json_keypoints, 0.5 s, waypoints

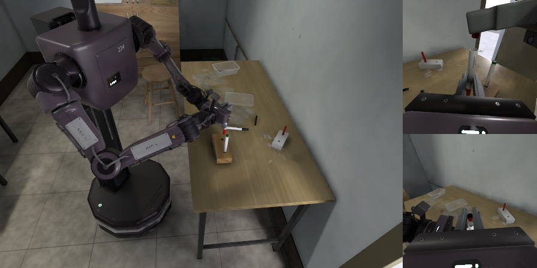R 514 210 963, 21 95 -25, 98 -21 1, 12. L 514 210 854, 92 -25 -30, -27 -96 0, 13. Base. Camera 748 -595 1614, -29 65 -71, 90 43 3
{"right": {"points": [489.0, 96.1, 992.6, 498.0, 213.1, 962.8, 529.4, 206.4, 963.1]}, "left": {"points": [403.6, 239.8, 890.0, 509.7, 193.8, 854.0, 518.4, 225.3, 854.1]}, "base": [0.0, 0.0, 0.000]}

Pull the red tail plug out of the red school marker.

{"right": {"points": [470.7, 74.6, 991.0, 491.9, 187.1, 953.6, 511.2, 181.7, 953.7]}, "left": {"points": [370.4, 338.6, 887.6, 485.2, 332.7, 851.8, 482.4, 351.5, 845.3]}, "base": [-0.1, 0.0, 0.000]}
